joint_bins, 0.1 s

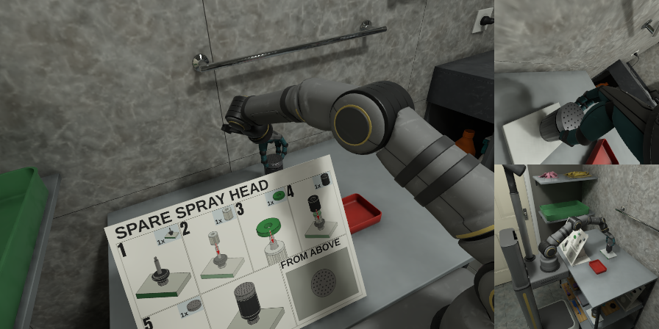R joints -11 55 6 56 -45 70 97, 632 41 127, 0 0 -100, 40 -92 0, 46, tips 12 11 104, 18 70 105, 3 71 105. Torso joints 587. Base. Camera 9 337 575, 79 -28 -55, -39 -91 -10

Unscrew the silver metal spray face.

138 114 133 153 123 96 103 96 128 127 128 128 128 127 129 126 128 128 128 128 128
